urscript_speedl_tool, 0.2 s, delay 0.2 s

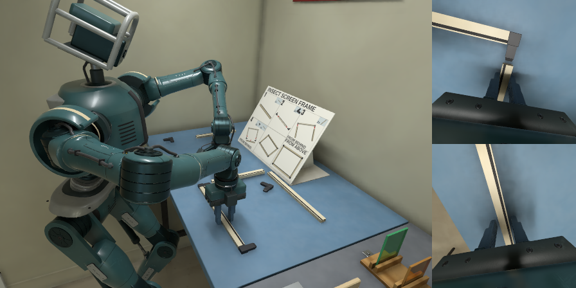R 33 568 658, -1 100 -1, 92 1 40, 31. L 23 567 872, 0 100 -1, -39 1 92, 19. Base. Camera 1436, 1 44 90, 100 -1 0

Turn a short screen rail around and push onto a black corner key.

speedl(in_tool([-0.001, 0.001, 0.003, 0.00, 0.00, 0.00]), a=5) # right
rq_move(183) # right
speedl(in_tool([0.000, 0.000, 0.000, 0.00, 0.00, 0.00]), a=5) # left
rq_move(254) # left
set_base([0.000, 0.000, 0.00])
